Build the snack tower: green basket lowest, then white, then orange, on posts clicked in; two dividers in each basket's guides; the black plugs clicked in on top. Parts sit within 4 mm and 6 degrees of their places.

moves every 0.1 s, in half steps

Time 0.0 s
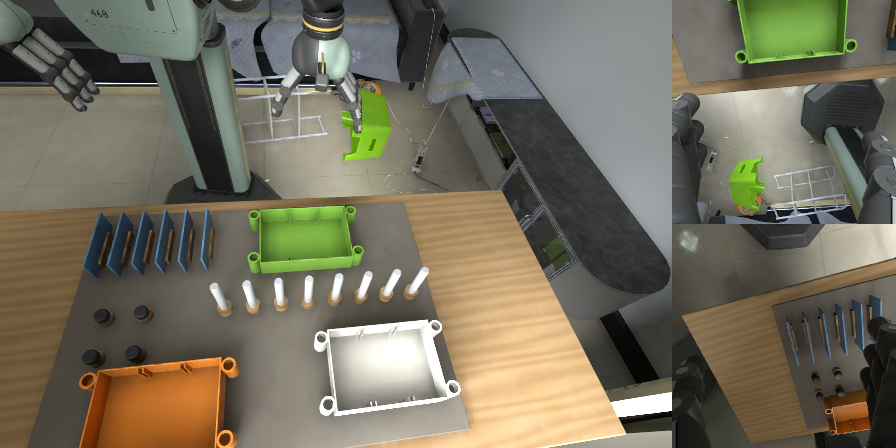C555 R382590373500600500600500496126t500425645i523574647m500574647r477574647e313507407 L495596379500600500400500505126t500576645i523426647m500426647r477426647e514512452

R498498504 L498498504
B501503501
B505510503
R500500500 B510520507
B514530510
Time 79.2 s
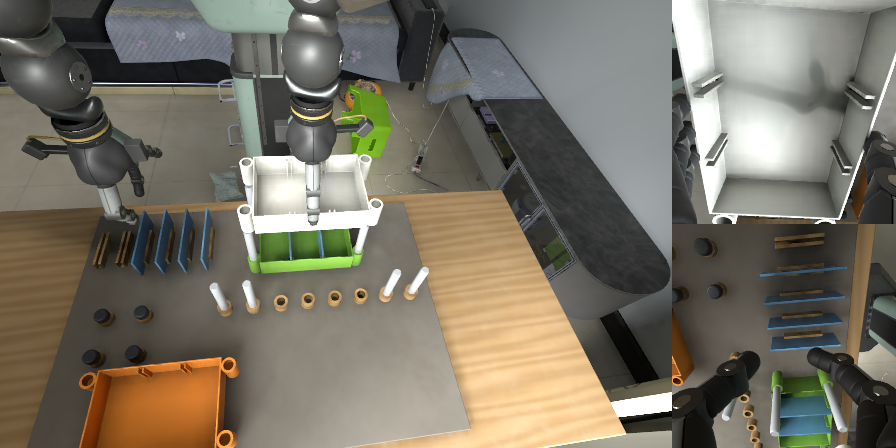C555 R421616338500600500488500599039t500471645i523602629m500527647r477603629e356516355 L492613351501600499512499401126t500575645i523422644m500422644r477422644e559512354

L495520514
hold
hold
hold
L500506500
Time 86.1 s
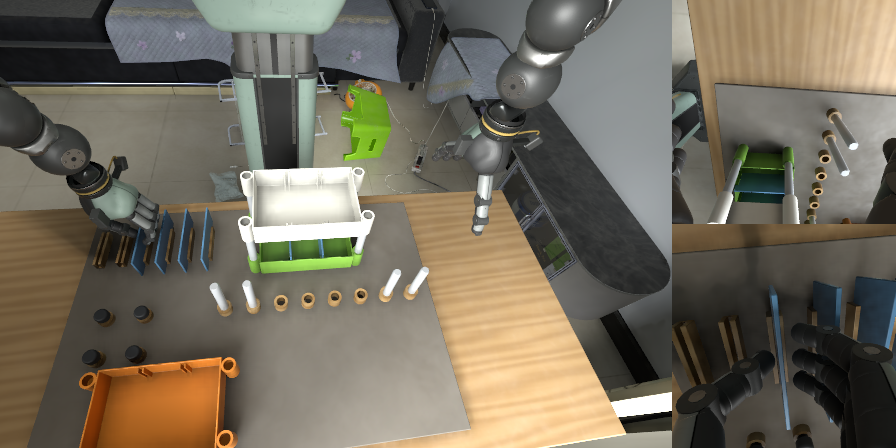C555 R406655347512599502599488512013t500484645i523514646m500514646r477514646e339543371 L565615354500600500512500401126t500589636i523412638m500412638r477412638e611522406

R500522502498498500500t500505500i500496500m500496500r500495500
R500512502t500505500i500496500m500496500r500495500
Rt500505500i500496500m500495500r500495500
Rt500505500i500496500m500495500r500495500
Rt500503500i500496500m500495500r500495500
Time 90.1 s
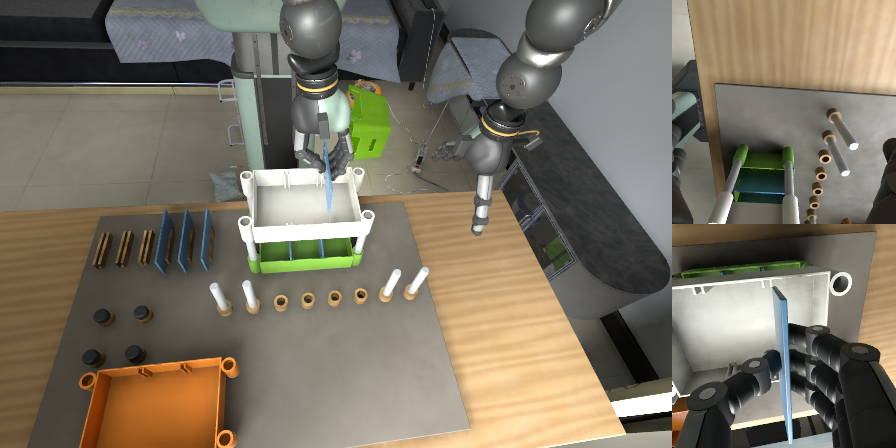C555 R501607358516599495598485513000t500491645i523508646m500507646r477506646e426511336 L565616354500600500512500401126t500589636i523412638m500412638r477412638e611522405

Ri500491496m500491496
hold
R496498502
R494498501
hold
hold
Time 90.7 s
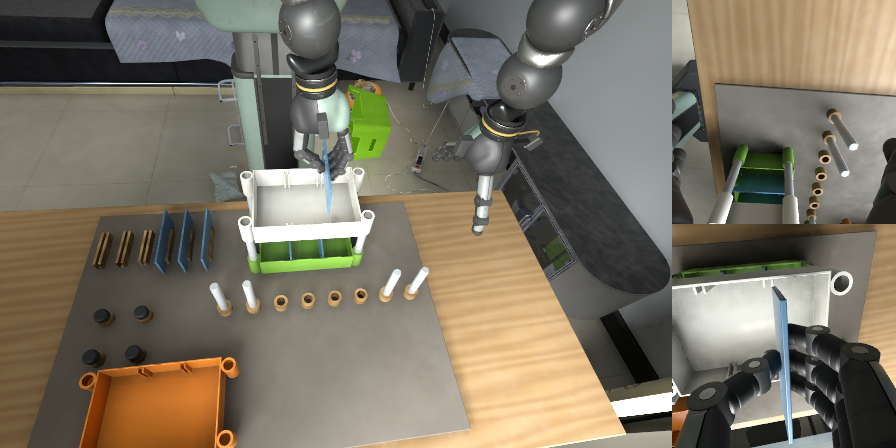C555 R501607358516599495598485513000t500491645i523508646m500507646r477507646e425511336 L565616354500600500512500401126t500589636i523412638m500412638r477412638e611522405

hold
R496508502500496500500
R492518501500494498500
R492522501
R496522502e502510498
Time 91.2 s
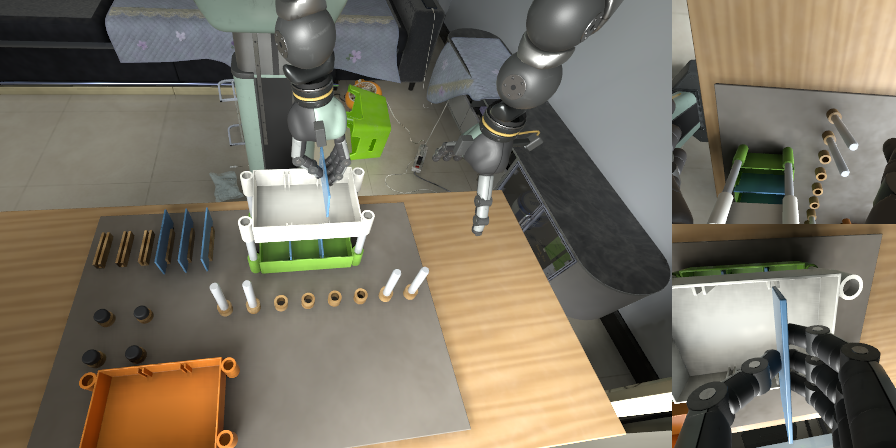C555 R500611358517599496597484516000t500491645i523508646m500507646r477507646e424513335 L565616354500600500512500401126t500589636i523412638m500412638r477412638e611522405

R498522504
R497520506500500500500
R498518504508500501500
R498516496514500501500
hold
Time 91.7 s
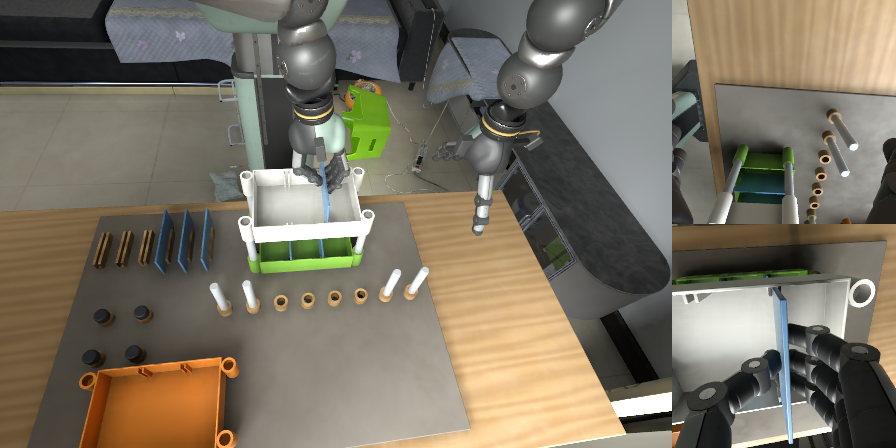C555 R500616358516599501598484515000t500491645i523508646m500507646r477507646e424517334 L565616354500600500512500401126t500589636i523412638m500412638r477412638e611522406

R496502500
R498498502500500498500
hold
hold
R498516502
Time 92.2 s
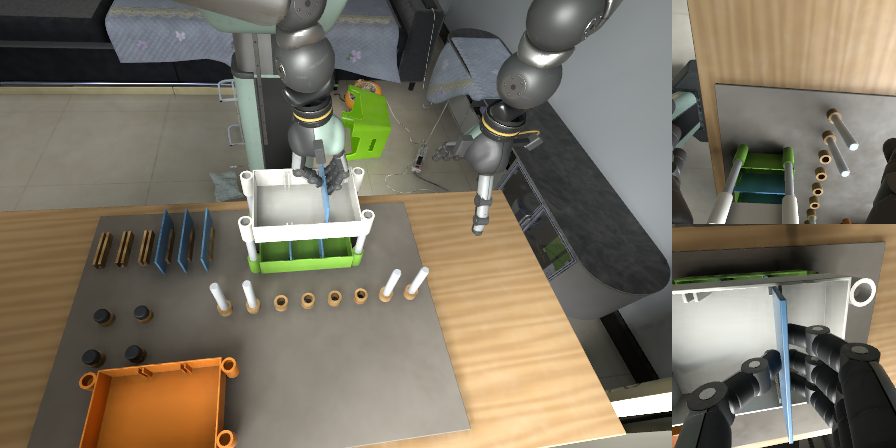C555 R500617358517599502597483515000t500491645i523508646m500507646r477507647e423518334 L565616354500600500512500401126t500589636i523412638m500412638r477412638e611522406

R498532502500500502500
R498536502
R498530500
R496522502
R496512504
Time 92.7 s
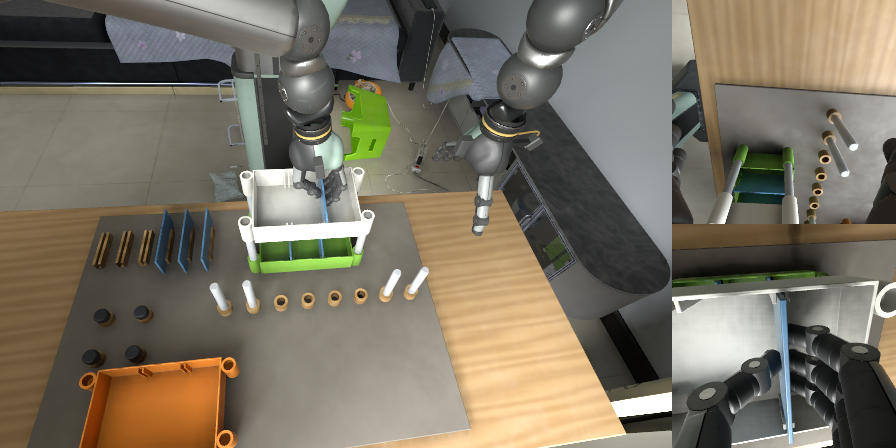C555 R500625358515599502598484515000t500491645i523508646m500507646r477507647e425524333 L565616354500600500512500401126t500589636i523412638m500412638r477412638e611522406

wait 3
R498500502t500508497i500495498m500495498r500496499
R498498502t500500501i500499500m500499500r500499500
Rt500499500i500501500m500501500r500501500
R498498502
Rt500499499i500501499m500501499r500501499
R498496502i500501500m500501500r500501500
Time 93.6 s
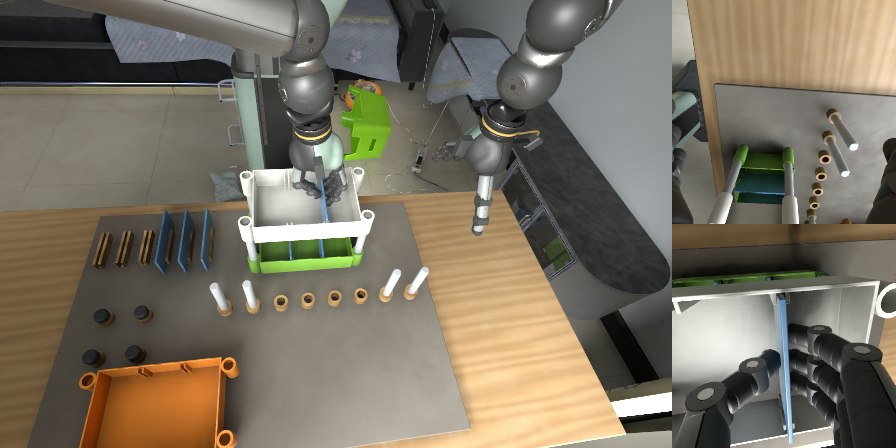C555 R500625358515599502598484515002t500489645i523509646m500509647r477508647e425524333 L565616354500600500512500401126t500589636i523412638m500412638r477412638e611522406

R498490502t500495500i500505500m500506500r500506500
R498480502t500490500i500509500m500509500r500510500
R496458502t500492500i500507500e492468503
R486438503t500495500
R452442497r500502500
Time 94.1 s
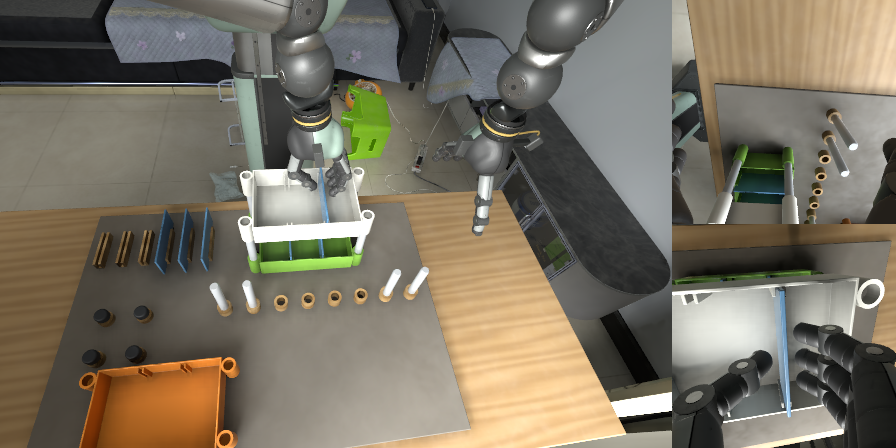C555 R499616357516599502598484515019t500481645i523517646m500517646r477518647e423517334 L565616354500600500512500401126t500589636i523412638m500412638r477412638e611522405

R418462494
R398484492i500501500
R390502491502502502500e397496508
R390514491e398502514
R394518492
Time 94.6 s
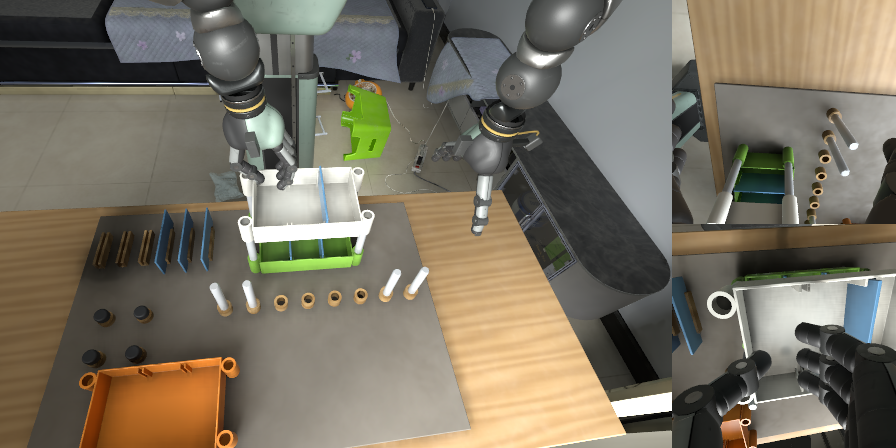C555 R473613355515599502598485514020t500480645i523518646m500518646r477518647e396515335 L565616354500600500512500401126t500589636i523412638m500412638r477412638e611522406

R394522492
R392526492500502502500
R396528492e400522540
R396532492e403522549
R398538492500500502500
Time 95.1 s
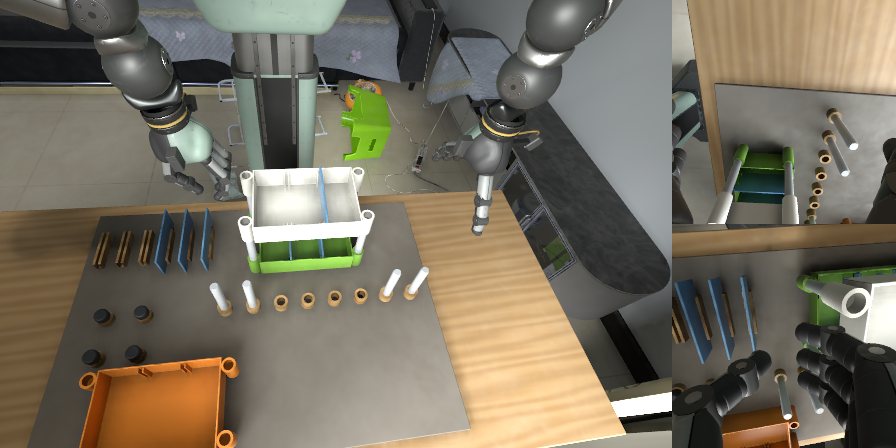C555 R448619352515599502598485513020t500480645i523518646m500518646r477518647e366521346 L565616354500600500512500401126t500589636i523412638m500412638r477412638e611522406

R400544492
R408552493500502502500
R414564494
R430576495
R446580497e471554531 Le498500496
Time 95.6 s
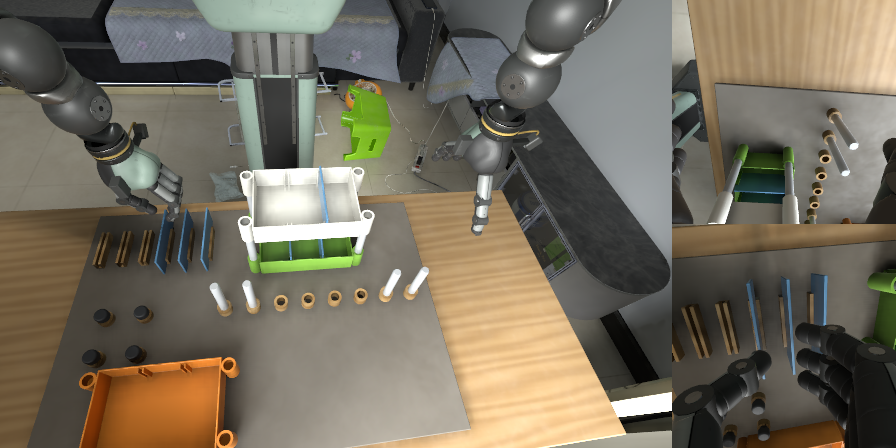C555 R423634349513599502598486512020t500480645i523518646m500518646r477518647e346533361 L565616354500600500512500401126t500589636i523412638m500412638r477412638e611522406

R468568499498500502500
R486548499
R496524502
hold
hold
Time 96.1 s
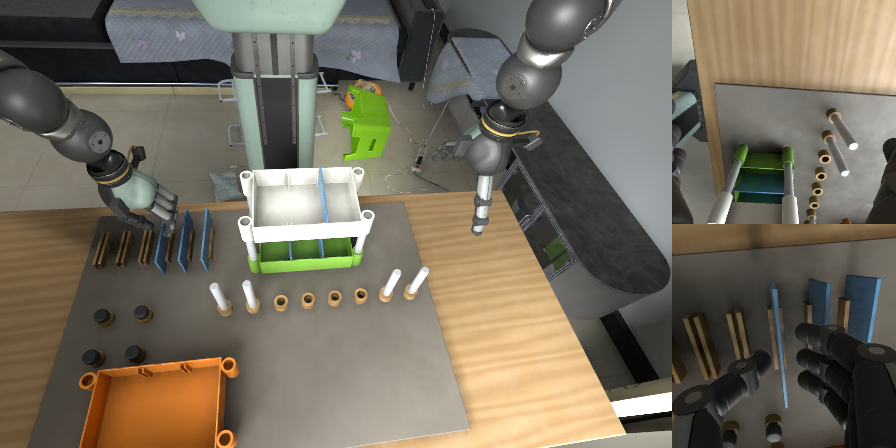C555 R417648349513599501598487512020t500480645i523518646m500518646r477518647e345539363 L565616354500600500512500401126t500589636i523412638m500412638r477412638e611522406

hold
hold
hold
R502498500
hold
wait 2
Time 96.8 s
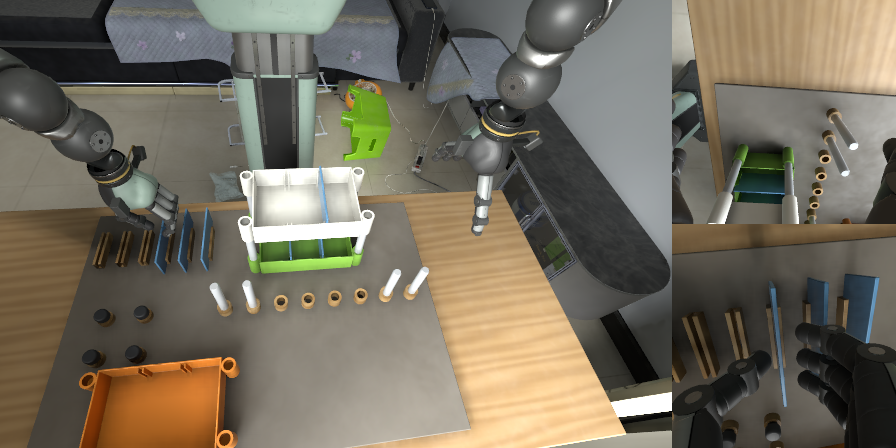C555 R417648349513599501598487512020t500480645i523518646m500518646r477518647e345539363 L565616354500600500512500401126t500589636i523412638m500412638r477412638e611522406

R500518502t500504500i500497500m500497500r500496500
R500538502t500505500i500496500m500496500r500495500
R500542504t500505500i500496500m500496500r500495500
R500536502t500505500i500496500m500495500r500495500
R500524502t500505500i500496500m500495500r500495500
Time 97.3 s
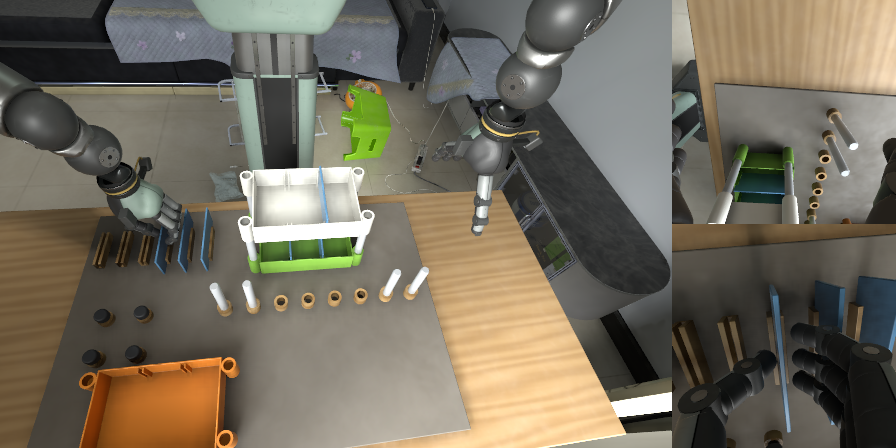C555 R417656349512599501598488512011t500485645i523514646m500514646r477513647e347544361 L565616354500600500512500401126t500589636i523412638m500412638r477412638e611522406

R498512502500500500500t500505500i500496500m500495500r500495500
R500504502t500505500i500496500m500495500r500495500
Rt500505500i500496500m500495500r500495500
Rt500500499i500495500m500495500r500498500
Rt500500499i500495500m500499500r500500499
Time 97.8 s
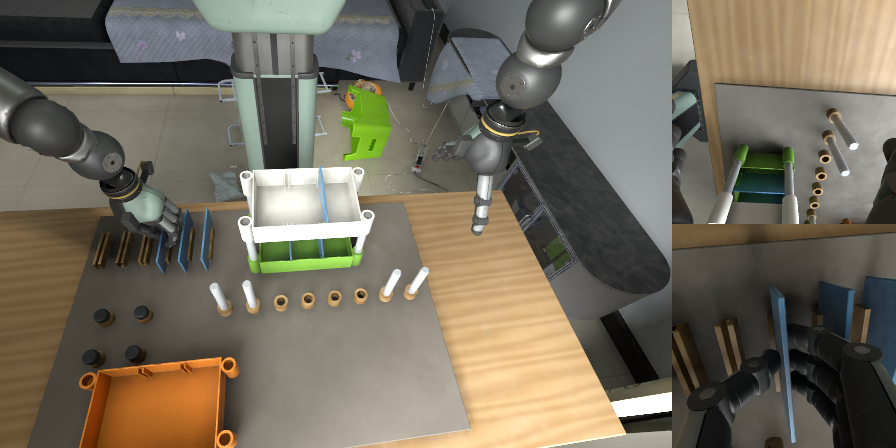C555 R417658349512599501598488512001t500489646i523509647m500508647r477508647e347545361 L565616354500600500512500401126t500589636i523412638m500412638r477412638e611522406

Rt500502499i500501500m500499499r500498499
R500498502t500510497i500499499m500497498r500495498
R500490502t500516493i500496497m500493497r500492497
R500480502t500519491i500492496m500491496r500490496
R500470502m500490496
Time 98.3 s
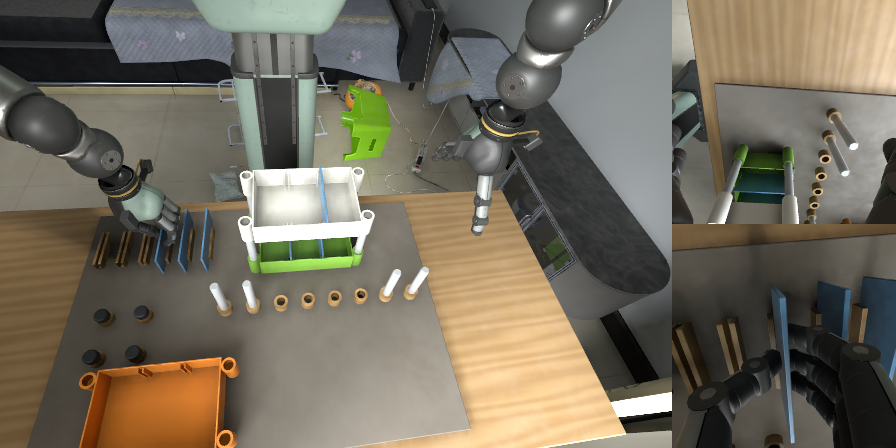C555 R417656349512599501598488512000t500491645i523508646m500508647r477507647e347544361 L565616354500600500512500401126t500589636i523412638m500412638r477412638e611522406

R502460502t500516492r500490496
R508436503i500492497e500466500
R518414504
R534406505498500500500
R550410507
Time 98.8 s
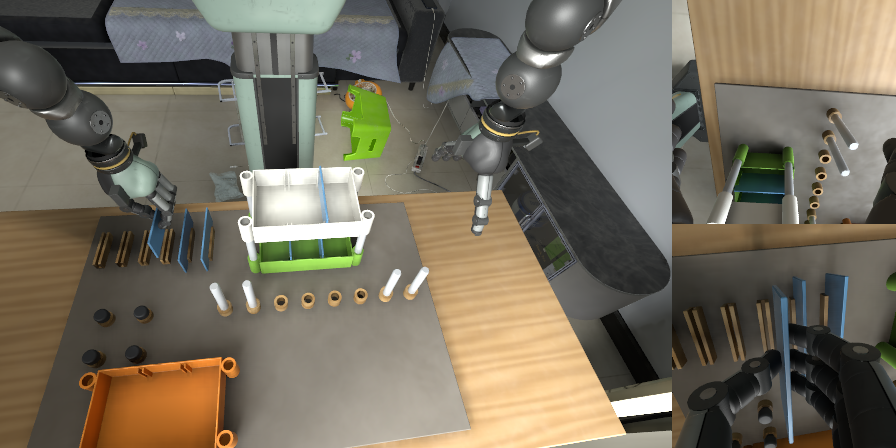C555 R421638349513599500598487512000t500491645i523508646m500507647r477507647e346535362 L565616354500600500512500401126t500589636i523412638m500412638r477412638e611522405

R564414508498500500500
R572422507498500500500e559450447
R576430507e566448446
R579434510498498500500e577450447
R583438512e583452450
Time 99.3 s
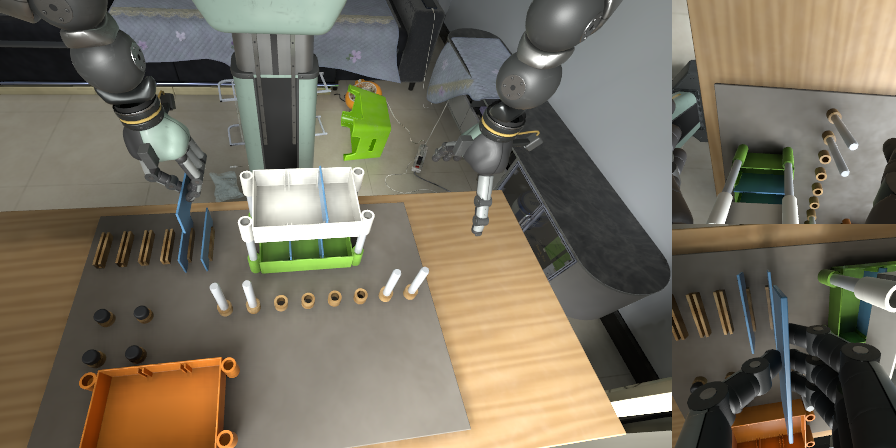C555 R440617351513599498598487513000t500491645i523508646m500507647r477507647e362522349 L565616354500600500512500401126t500589636i523412638m500412638r477412638e611522406

R589442511498500498500e587454456
R589448511e590456465
R591450511498500498500e593460469
R595454511e595464473
R595464511498500498500e596472479
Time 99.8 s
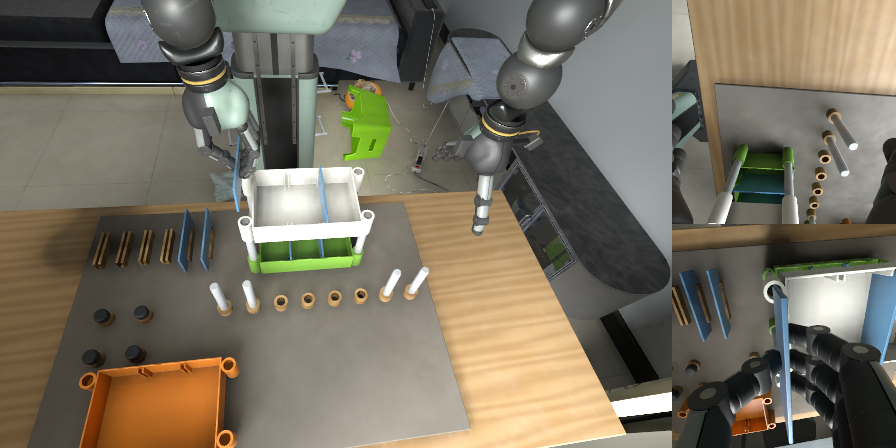C555 R466603354514599497598486513000t500491645i523508646m500507647r477507647e388510339 L565616354500600500512500401126t500589636i523412638m500412638r477412638e611522406

R593488511496500498500e600486482
R583510510
R554528507
R520532504
R500522500498500498500
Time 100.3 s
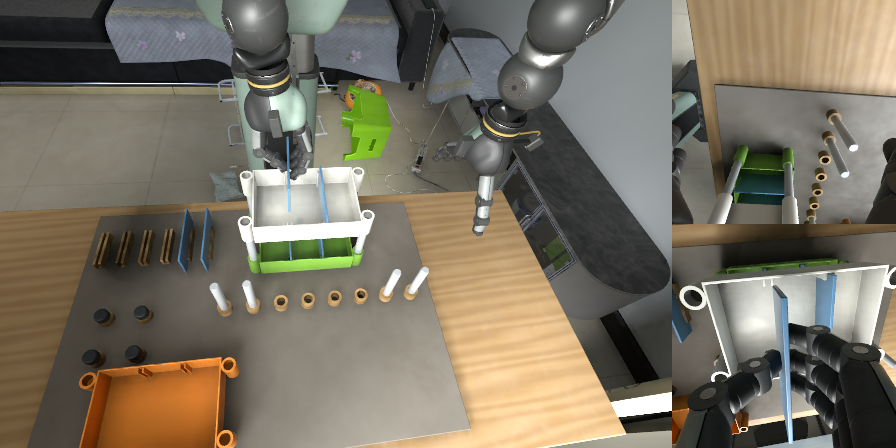C555 R484606356515599496598486514000t500491645i523508646m500507647r477507647e408511335 L565616354500600500512500401126t500589636i523412638m500412638r477412638e611522405

hold
hold
hold
R498508502498496498500
R494518501498494498500
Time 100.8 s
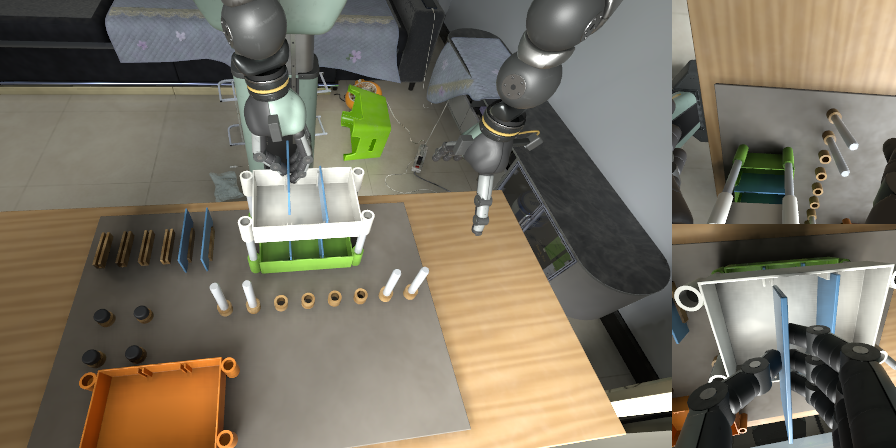C555 R484608356516599495598485515000t500491645i523508646m500507647r477507647e408512334 L565616354500600500512500401126t500589636i523412638m500412638r477412638e611522406

R492522501
R494522501500498498500
R496520504
R497518506502500500500
R500518504508500501500i500491496m500491496r500489495
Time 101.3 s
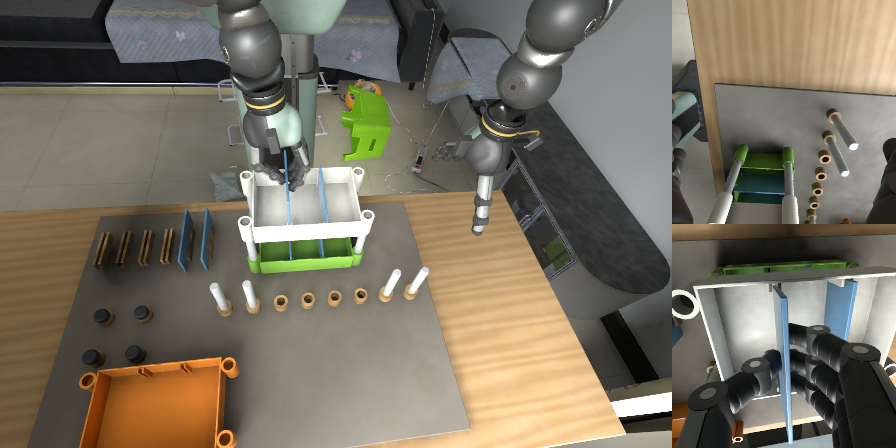C555 R483614356517598495597484517000t500491645i523508646m500507647r477507647e407517333 L565616354500600500512500401126t500589636i523412638m500412638r477412638e611522406

R498518498512500501500
R496510496510500501500
hold
hold
hold
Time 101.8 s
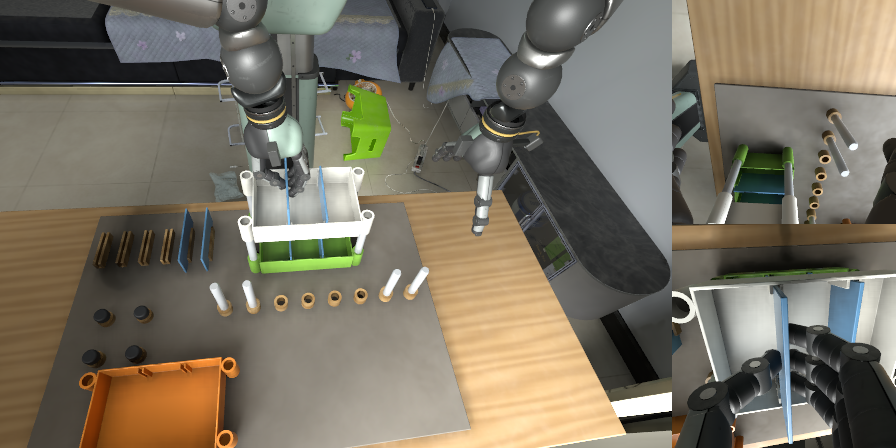C555 R483617355516599502597484516000t500491645i523508646m500507646r477507647e406520333 L565616354500600500512500401126t500589636i523412638m500412638r477412638e611522406

hold
hold
hold
R496500502
hold
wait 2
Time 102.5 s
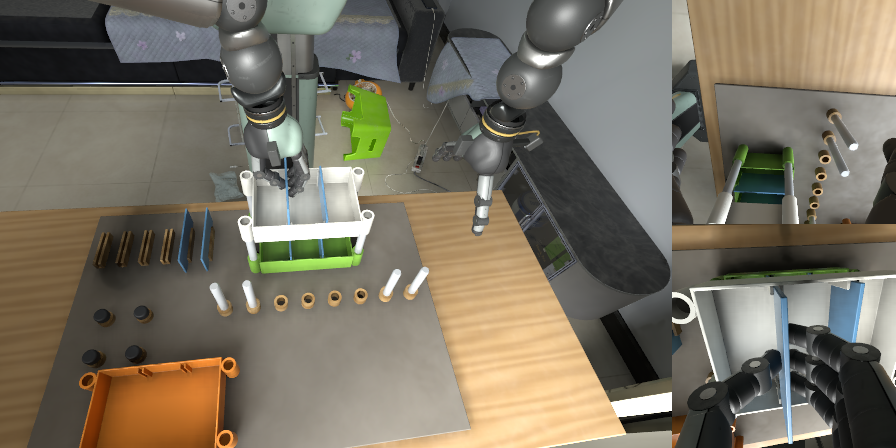C555 R483617355516599502597484516000t500491645i523508646m500507646r477507647e406520333 L565616354500600500512500401126t500589636i523412638m500412638r477412638e611522406

R498514502
R498530502e506516497
R498534502
R498532502
R498522502
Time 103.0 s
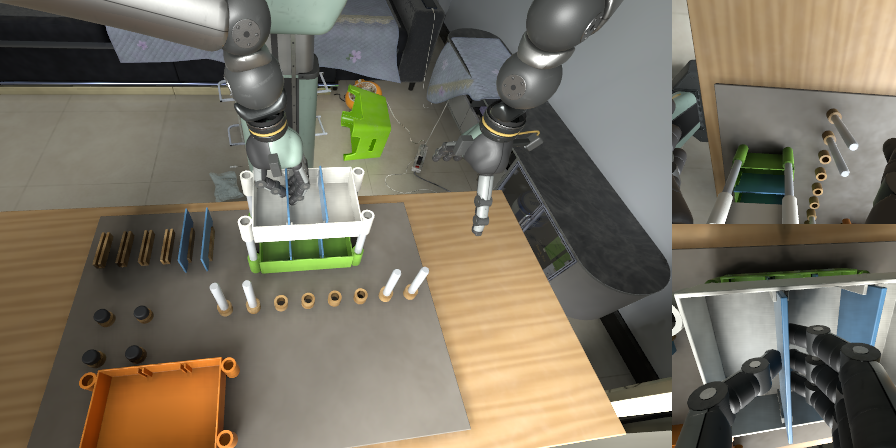C555 R483623355516599502597484516000t500491645i523508646m500507646r477507647e407524332 L565616354500600500512500401126t500589636i523412638m500412638r477412638e611522406

R496512502t500515493
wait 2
Rt500508497i500495498m500495498r500494498
R498500502t500501500i500499500m500499500r500499500
R498498502t500499500i500501500m500501500r500501500
hold
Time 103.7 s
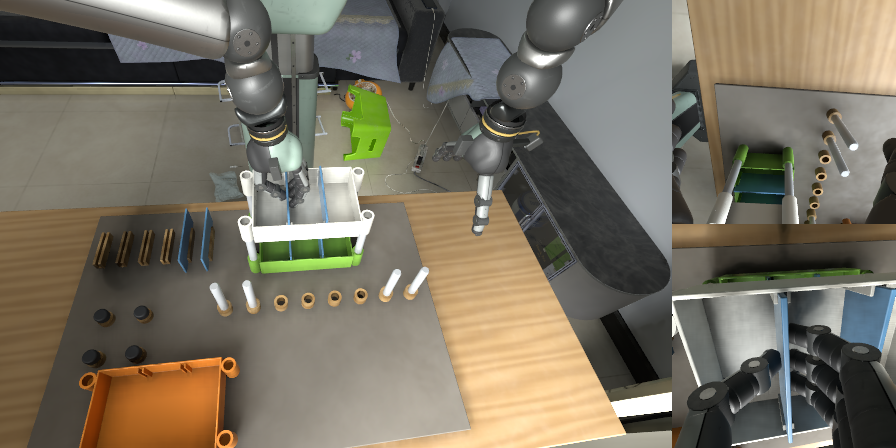C555 R483625355516599502597484516002t500489645i523509647m500509647r477508647e407525332 L565616354500600500512500401126t500589636i523412638m500412638r477412638e611522406

Rt500499499i500501499m500501499r500501499
R498496502i500501500m500501500r500501500
R498492502t500495500i500505500m500505500r500505500
R498484502t500490500i500509500m500509500r500510500
R498468502t500492500i500508500m500508500r500509500
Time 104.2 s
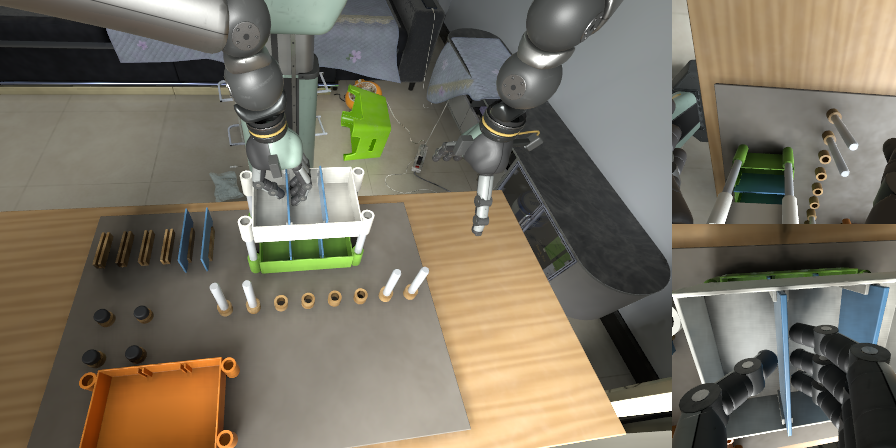C555 R483623355516599502597484516013t500484645i523515646m500514646r477514647e407524332 L565616354500600500512500401126t500589636i523412638m500412638r477412638e611522406

R498454502500498502500i500504500r500506500
R496454500500488504500
R494462495499478508500
R491470487497474510500
R488476483497470510500e511468507
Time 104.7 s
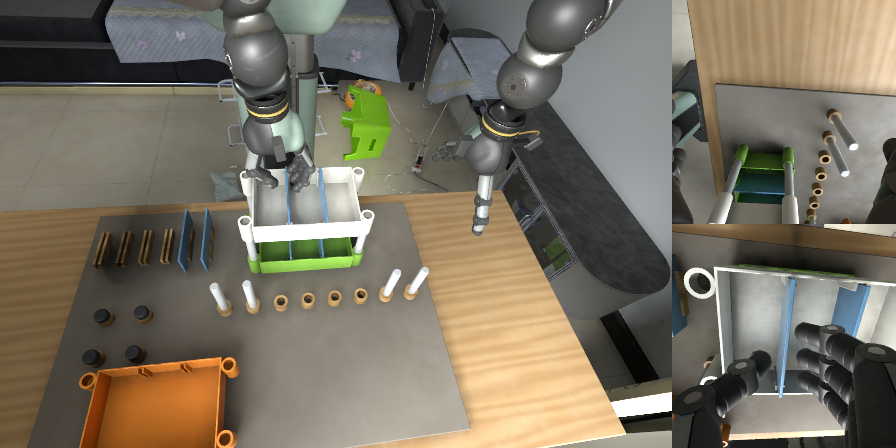C555 R482612353510599502594490532020t500480645i523518646m500518647r477518647e408516334 L565616354500600500512500401126t500589636i523412638m500412638r477412638e611522406

R484484480497470510500e509472507
R482490476497470512500e514478505
R484502482495472510500e518488504
R489512489495476508500
R494512495497486506500
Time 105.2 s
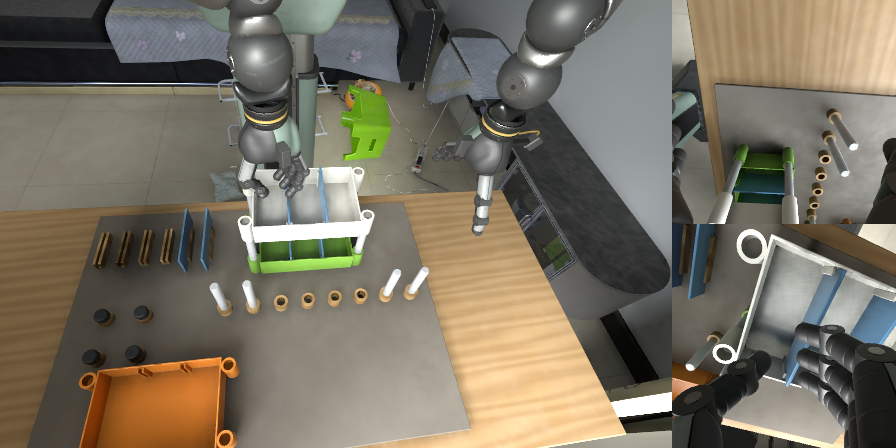C555 R478612348501600500584499554020t500480645i523518646m500518647r477518647e411511335 L565616354500600500512500401126t500589636i523412638m500412638r477412638e611522406

hold
hold
R496498502
hold
hold
Rt500497501i500505502m500503501r500504501
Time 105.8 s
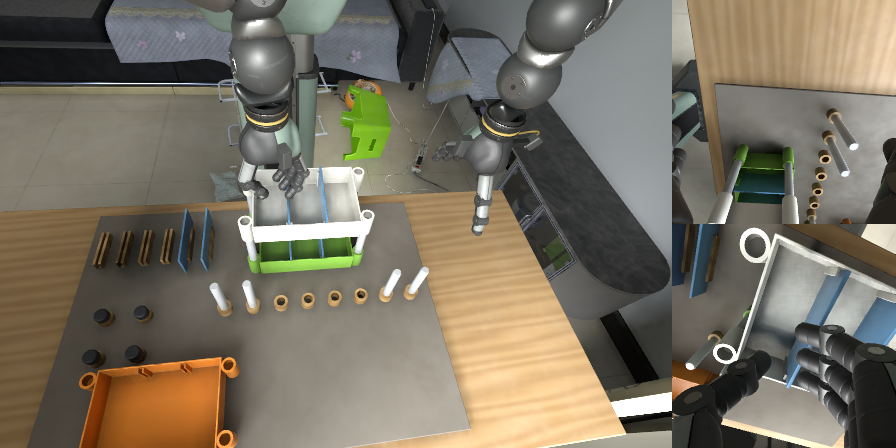C555 R478613348500600500583500555020t500480645i523518646m500518647r477518647e412511335 L565616354500600500512500401126t500589636i523412638m500412638r477412638e611522406

Rt500484505i500521505m500516504r500518504
Rt500465505i500551501m500536504r500548502
Rt500455501i500571487m500546500r500567490
Rt500458497m500541496r500559484
Rt500473495
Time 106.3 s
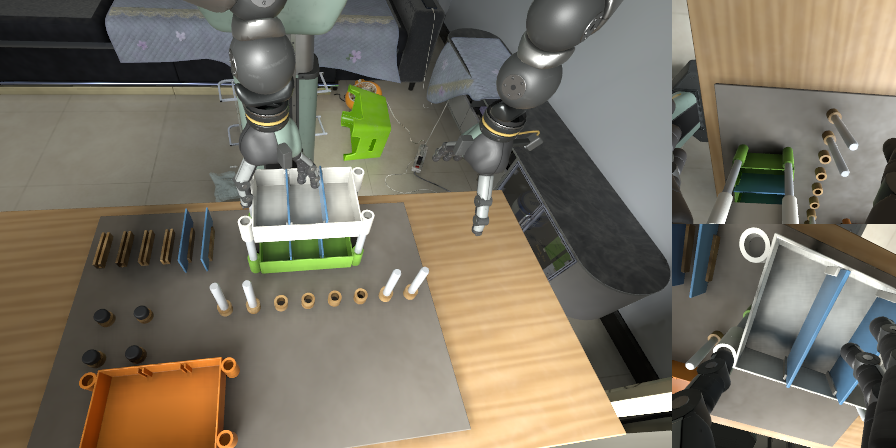C555 R478613348500600500583500555104t500441649i523584642m500562650r477580644e412511335 L565616354500600500512500401126t500589636i523412638m500412638r477412638e611522406

Rt500485496i500513491r500517490
Rt500492497i500511491r500511492
Ri500509493r500509493
R489496489t500501499m500497500
R473492467t500506500m500493500
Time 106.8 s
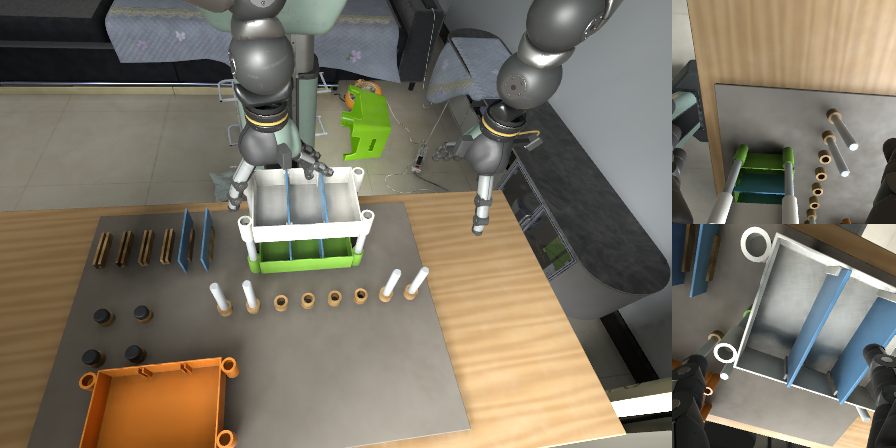C555 R478613347500600500583500555126t500426645i523603629m500573647r477602630e411511335 L565616354500600500512500401126t500589636i523412638m500412638r477412638e611522406

R464492452500494500500t500509500m500491500
R463492450500486498500t500510499m500490499
R464494454500476498500t500509499m500490499
R468498459500468500500t500508499m500489499
R473500463500464500500t500506500m500489500
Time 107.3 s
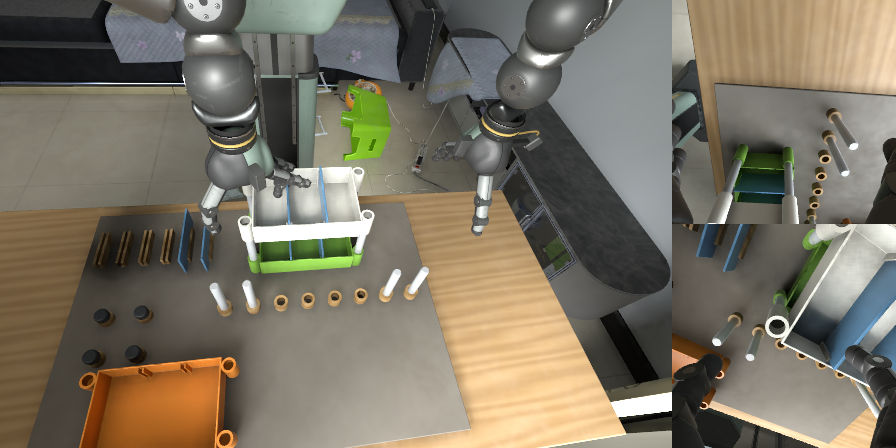C555 R469612334500600501573499568100t500440645i523603629m500557646r477603629e401510336 L565616354500600500512500401126t500589636i523412638m500412638r477412638e611522406

R473502463500462498500t500506500m500489500e481492506
R471504463500460498500t500507500m500489501
R471506463500460498500t500508500m500488500
R471512465500462500500t500508500m500488500
R473516465500462500500t500509500m500488500
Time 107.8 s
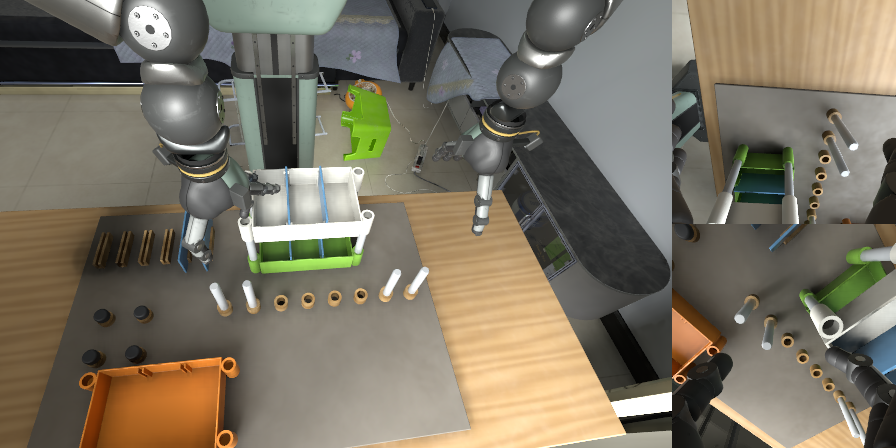C555 R462613323501600501543498590074t500448645i523603629m500540647r477603629e396509337 L565616354500600500512500401126t500589636i523412638m500412638r477412638e611522406

R475520467502462500500t500509500m500489500
R477524470502462498500t500509500m500494500
R476530474500462498500t500509500m500495500
R480534478500462500500t500509500m500496500
R486538483500462500500t500510500e515510493
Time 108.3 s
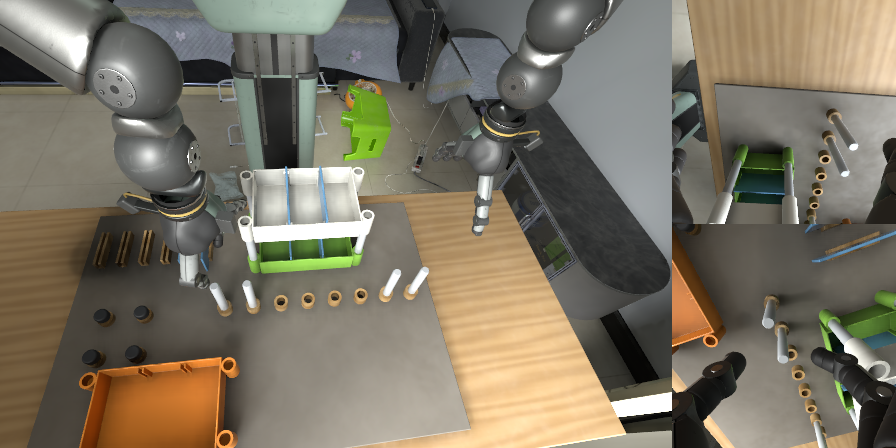C555 R456621315500600503509497600052t500460645i523603629m500529647r477603629e395512336 L565616354500600500512500401126t500589636i523412638m500412638r477412638e611522406

R489542487500462500500t500511500
R491542491500472500500t500504499m500493498r500499501
R492544495500486500500t500501500m500499500r500499500
R496536498t500502500e501534492
Rt500504500m500498500
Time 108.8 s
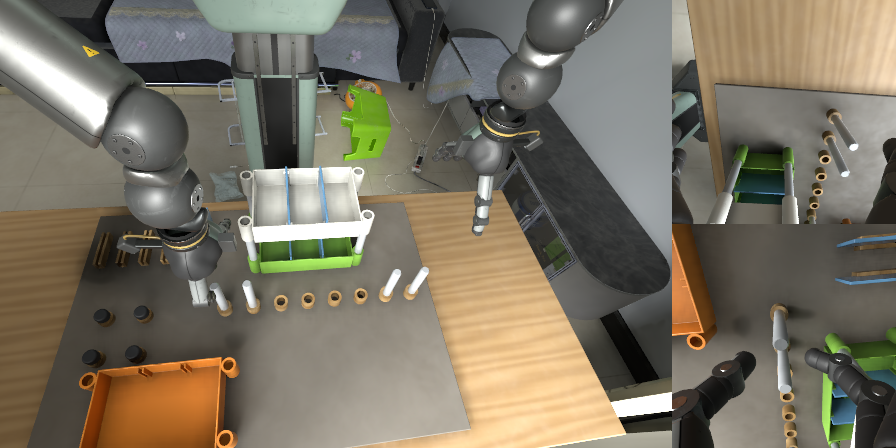C555 R455633312499600504487496599040t500467645i523603629m500525646r477600631e398518334 L565616354500600500512500401126t500589636i523412638m500412638r477412638e611522406

Rt500510498i500497502m500488497r500499500
R498496502t500502500i500499500m500501500r500504496
Ri500501499r500502498
R498512500t500501501m500501502r500506495
R500534498t500504500m500497501
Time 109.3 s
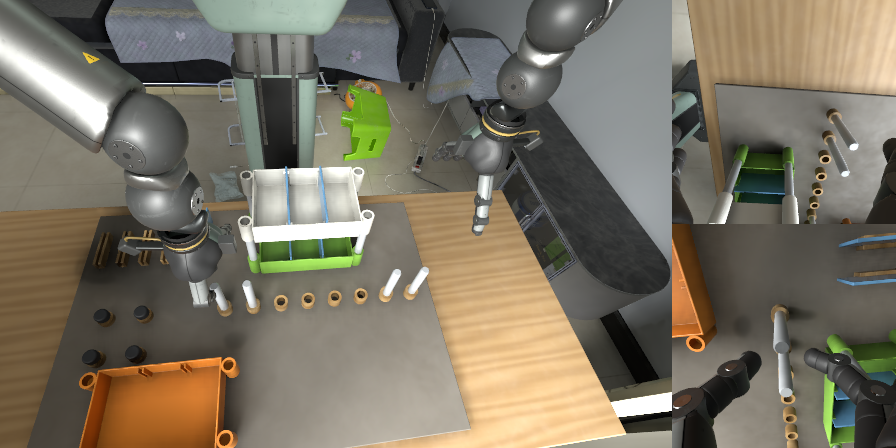C555 R454634312499600503488497599035t500472645i523603629m500524646r477597634e398519334 L565616354500600500512500401126t500589636i523412638m500412638r477412638e611523406

R500548500t500505500
R498550502t500505500m500495500
R498542502t500505500m500495500
R498528502t500505500m500495500
R498512502t500505500m500495500
